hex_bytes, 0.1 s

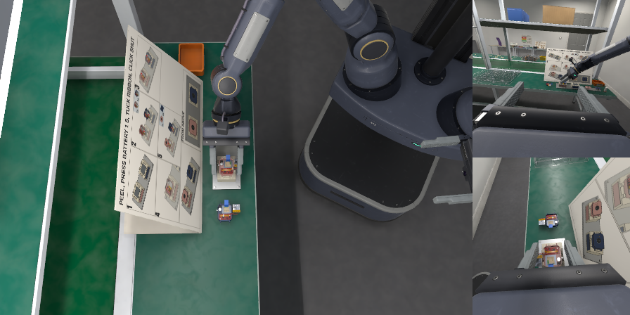R -13 1080 351, 0 71 -71, -100 0 -1, 52. L 416 896 288, -99 7 -7, -7 2 100, 110. Base. Camera 1134, 1 94 33, 100 -1 0

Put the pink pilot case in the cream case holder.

8008008008008008007D8800800800800800800000800800800
